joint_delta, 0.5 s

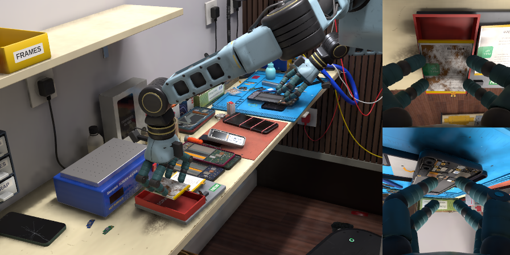R joints -1 36 -50 123 6 -50 -68, 378 -25 44, 54 46 -70, -65 76 0, 22, tips 19 -18 131, 19 20 131, -19 18 131, -19 -18 131. L joints 94 112 -121 86 -89 62 -105, 218 641 55, 0 -1 -100, 19 -98 1, 46, tips 19 31 114, 19 -31 115, -19 -31 115, -19 31 115. Torso joints 691. Base. Camera -528 1255 645, 66 -62 -42, -70 -71 -5

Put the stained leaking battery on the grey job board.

R501496497484501508498509t502497501i500507503m500500500r500500500 L524462427464518449502485t500482491i500529483m500529482r500472484 T499 B500500500
